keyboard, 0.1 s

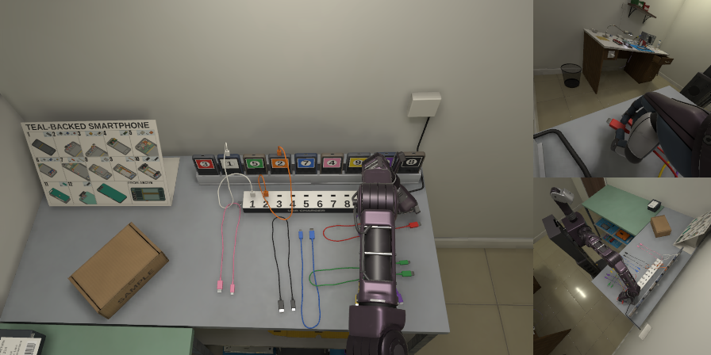R 336 1203 614, 32 93 19, 52 0 -86, 2, tips 15 29 90, 15 50 91, 6 37 53, -8 35 48, -18 34 44. Base. Camera 1240, -7 85 52, 100 8 0

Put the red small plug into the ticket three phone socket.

> a9 r18 s8 x2 little 0 1 0
